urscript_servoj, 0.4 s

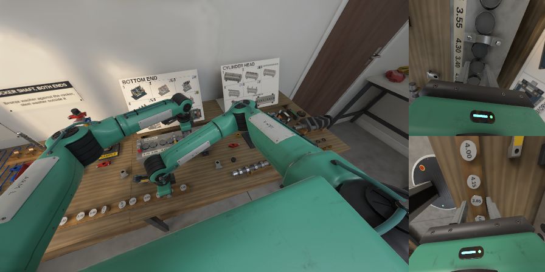R joints 75 10 -106 108 -111 78 15, 394 56 844, 0 1 -100, 100 -3 0, 45. L joints 78 1 -90 69 78 -85 -24, 624 -93 919, 0 1 -100, 100 -3 0, 34. Torso joints 690. Base. Camera 130 -26 1478, 62 -22 -76, -33 -94 0
servoj([1.3012, 0.1756, -1.8490, 1.8937, -1.9384, 1.3535, 0.2539]) # right
rq_move(151) # right
servoj([1.3574, 0.0232, -1.5751, 1.1964, 1.3666, -1.4865, -0.4202]) # left
rq_move(176) # left
set_torso([0.690])
set_base([0.000, 0.000, 0.0000])

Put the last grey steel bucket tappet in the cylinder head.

servoj([1.3004, 0.1754, -1.8496, 1.8931, -1.9393, 1.3529, 0.2538]) # right
servoj([1.3453, 0.0214, -1.5689, 1.1921, 1.3532, -1.4877, -0.4227]) # left
rq_move(204) # left
set_torso([0.691])
set_base([0.000, 0.000, -0.0002])
